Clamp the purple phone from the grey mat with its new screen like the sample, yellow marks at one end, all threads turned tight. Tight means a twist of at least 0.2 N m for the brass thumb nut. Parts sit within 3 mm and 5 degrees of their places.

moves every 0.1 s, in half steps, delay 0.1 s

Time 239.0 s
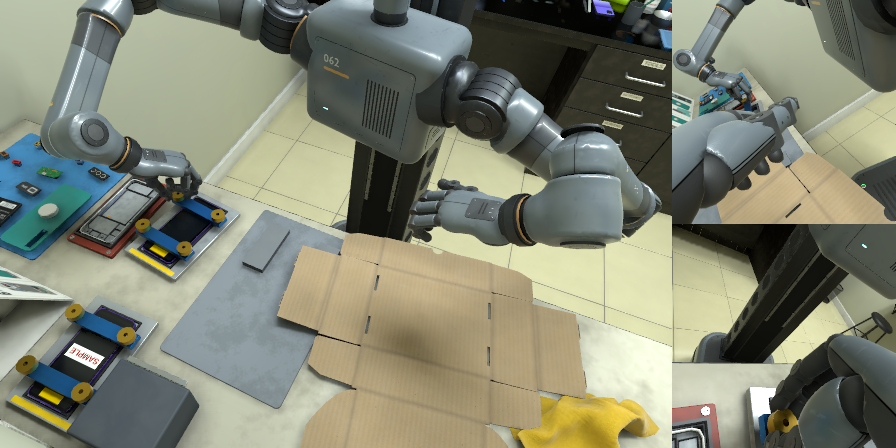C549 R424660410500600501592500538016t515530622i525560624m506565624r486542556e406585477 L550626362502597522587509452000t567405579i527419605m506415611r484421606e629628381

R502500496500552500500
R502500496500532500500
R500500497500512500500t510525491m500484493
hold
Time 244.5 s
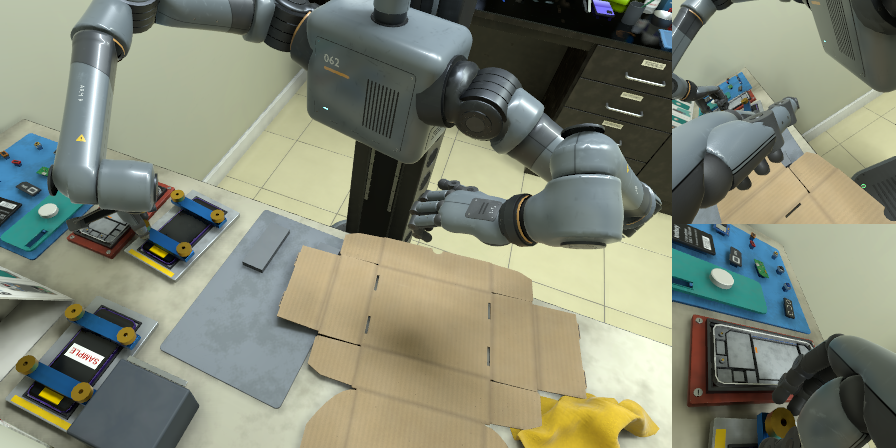C549 R412659388500600500450500587031t517523623i526570624m506571625r487540567e415578445 L550626362502597522587509452000t567405579i527419605m506415611r484421606e629628381

Rt500504500i500496500m500494499
hold
Rt500504500i500496500m500494499
Rt500504500i500496500m500495500
Rt500498500i500496500
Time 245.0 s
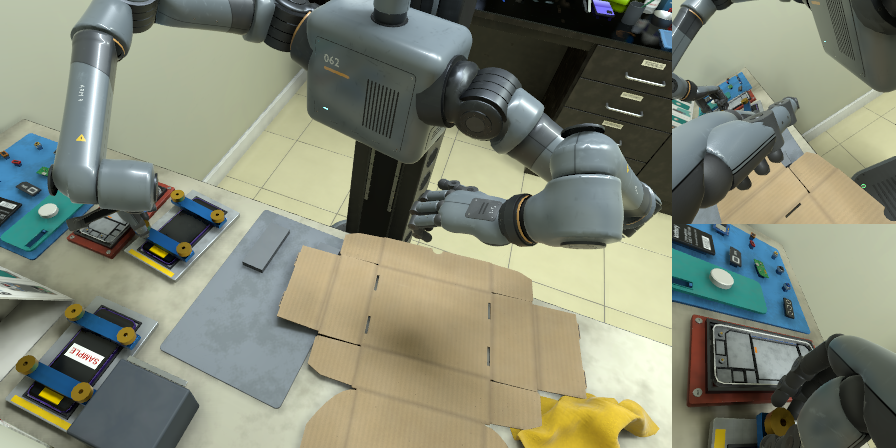C549 R412659388500600500450500587023t517526623i525567624m506565624r487540567e415578445 L550626362502597522587509452000t567405579i527419605m506415611r484421606e629628381

Rt500499500i500501500m500501500
Rt501513496i500495498m500495497r500500498
Rt503528491i499488496m500488494r500500497
Rt504536485i499483494m500483492
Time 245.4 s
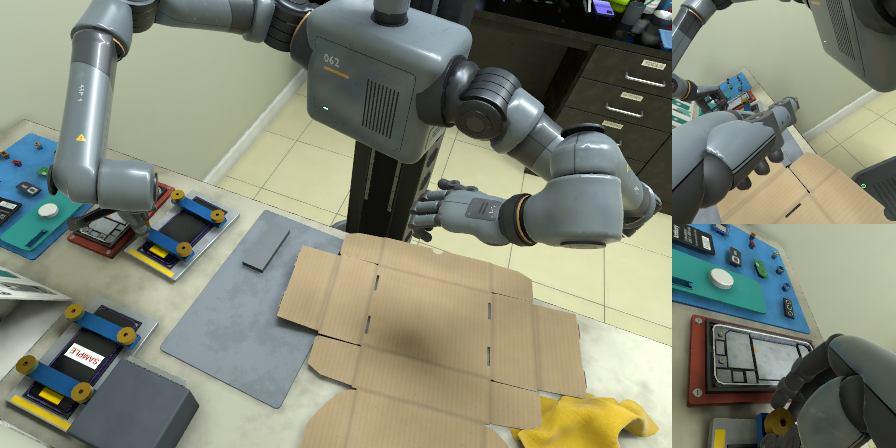C549 R412659388500600500450500587018t517528623i525564624m506563624r487540565e415578445 L550626362502597522587509452000t567405579i527419605m506415611r484421606e629628381

Rt504530488i499485495m500485494r500500497
R498500501500512500500t503523492i499488496m500488495r500500497
R498500501500534500500r500500497
R498502501500550500500m500489495r500500497
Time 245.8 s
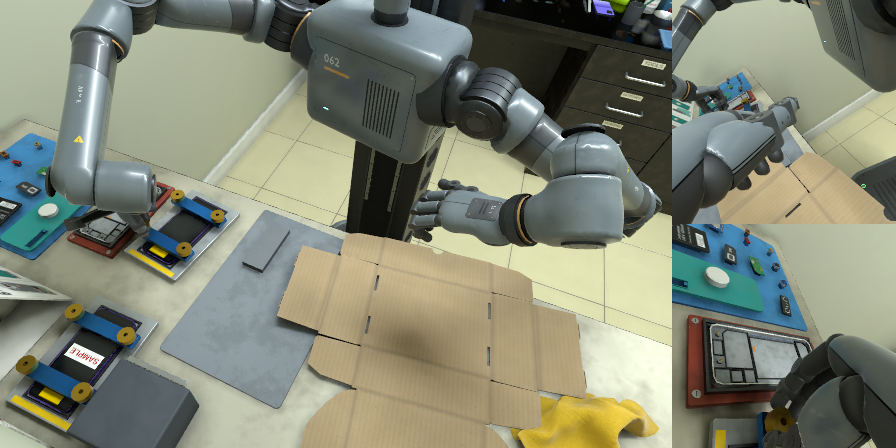C549 R412659388500600500456500590017t516529623i525563624m506563624r487540562e415579444 L550626362502597522587509452000t567405579i527419605m506415611r484421606e629628381

R498502501500556500500r500500497
R500502503500544500500
Rt504527490i499487496m500487495r500501497
Rt505530488i499485495m500485494
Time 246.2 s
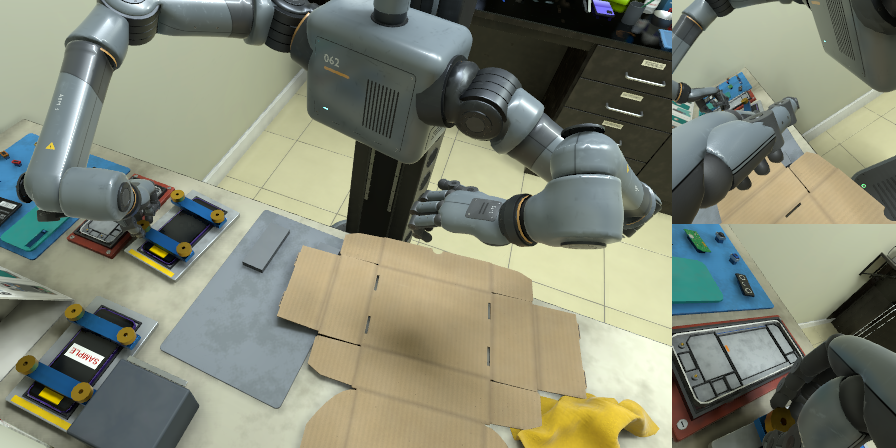C549 R412659388500600500489500599017t516529623i525563624m506563624r487540559e414583443 L550626362502597522587509452000t567405579i527419605m506415611r484421606e629628381

Rt505532487i499484494m500485493
Rt505531487r500501499
R498502501500514500500t504530488i499485495m500486494r500502499
R498502501500540500500e499508498
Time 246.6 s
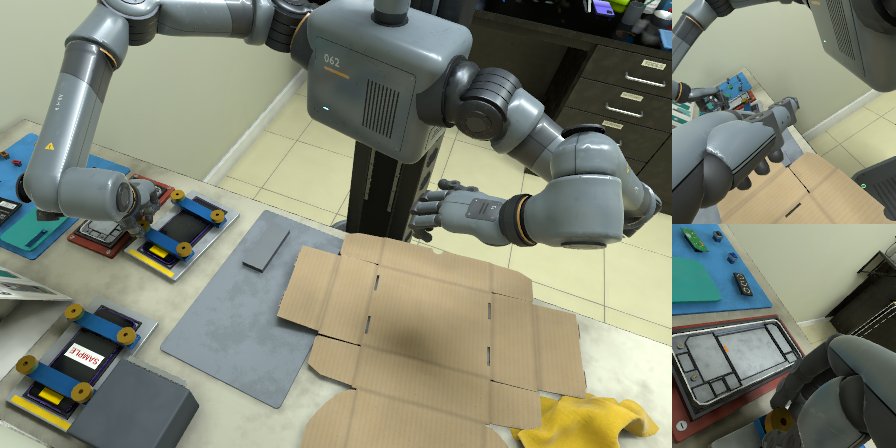C549 R412659388500600500491500600017t516529623i525563624m506562624r487542557e414583443 L550626362502597522587509452000t567405579i527419605m506415611r484421606e629628381

R498502501500556500500
R500502503500560500500t505528489i499486495m500487494
R500502503500562500500i499487495
R500502503500562500500t505526490m500488494
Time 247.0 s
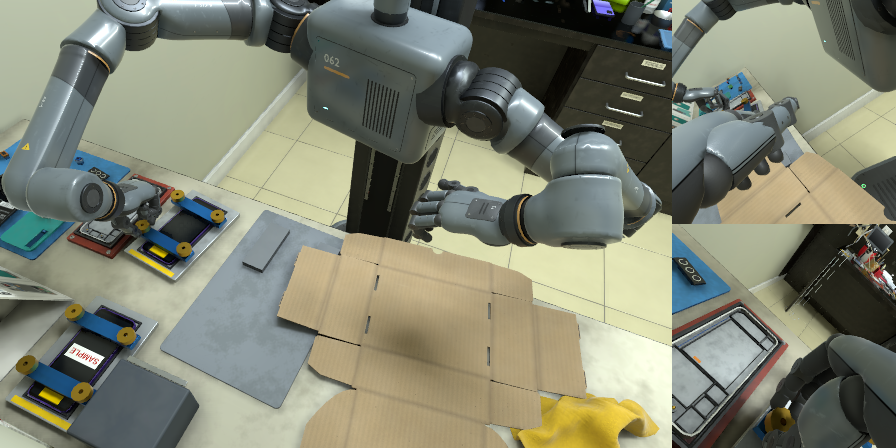C549 R412659388500600500531500595017t516529623i525563624m506562624r486543556e414586443 L550626362502597522587509452000t567405579i527419605m506415611r484421606e629628381

R500502503500548500500i499488496m500488495
hold
R498502501500506500500t505528490i499487496
hold
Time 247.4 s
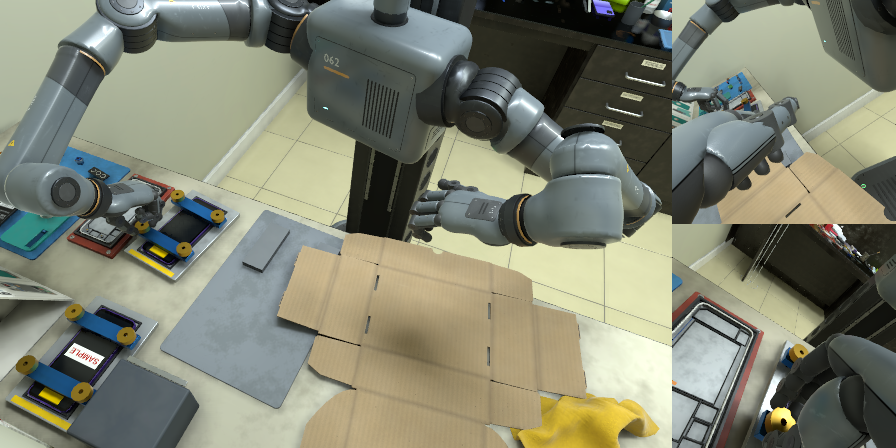C549 R412659388500600500556500583017t516529623i525563624m506562624r486543556e412588446 L550626362502597522587509452000t567405579i527419605m506415611r484421606e629628381

hold
R498502501500522500500
R500502503500546500500
R500502503500556500500t506526491i499488496
